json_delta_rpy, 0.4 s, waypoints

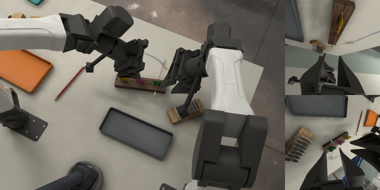R 329 -106 102, -5 60 -80, -21 78 60, 40. L 341 0 102, 24 -65 -72, 95 31 3, 40. Camera 22 -205 815, 33 21 -92, 45 -89 -4

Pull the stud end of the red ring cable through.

{"right": {"position": {"x": -5.5, "y": -11.7, "z": 14.8}, "rotation": {"roll": -0.2, "pitch": 0.8, "yaw": 0.6}}, "left": {"position": {"x": -7.6, "y": 13.1, "z": 9.4}, "rotation": {"roll": 0.5, "pitch": 1.0, "yaw": -0.4}}}
